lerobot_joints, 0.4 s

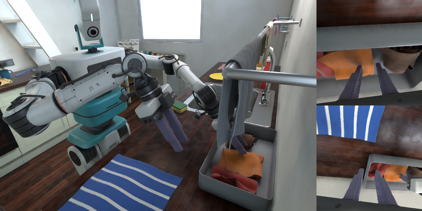R joints 91 37 -70 86 77 -87 -137, 617 -174 1102, 42 16 -89, -10 99 13, 31. L joints 91 1 -109 41 -108 55 60, 757 84 956, 60 9 -80, -14 99 0, 37. Torso joints 396. Base. Camera 823 -566 1444, -52 73 -44, 83 55 -6
{"right_j1.pos": 90.6, "right_j2.pos": 37.2, "right_j3.pos": -70.1, "right_j4.pos": 86.0, "right_j5.pos": 76.8, "right_j6.pos": -86.5, "right_j7.pos": -136.9, "right_grip.pos": 24, "left_j1.pos": 90.7, "left_j2.pos": 1.4, "left_j3.pos": -108.6, "left_j4.pos": 41.5, "left_j5.pos": -107.7, "left_j6.pos": 55.5, "left_j7.pos": 59.9, "left_grip.pos": 29, "t1.pos": 396.3, "forward.pos": 0.0, "left.pos": 0.0, "turn_left.pos": 0.0}

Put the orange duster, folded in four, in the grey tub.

{"right_j1.pos": 90.6, "right_j2.pos": 37.2, "right_j3.pos": -70.1, "right_j4.pos": 86.0, "right_j5.pos": 76.8, "right_j6.pos": -86.5, "right_j7.pos": -137.0, "right_grip.pos": 24, "left_j1.pos": 87.9, "left_j2.pos": -0.3, "left_j3.pos": -108.9, "left_j4.pos": 37.5, "left_j5.pos": -108.1, "left_j6.pos": 53.3, "left_j7.pos": 58.9, "left_grip.pos": 29, "t1.pos": 396.3, "forward.pos": -0.1, "left.pos": -0.1, "turn_left.pos": 0.0}
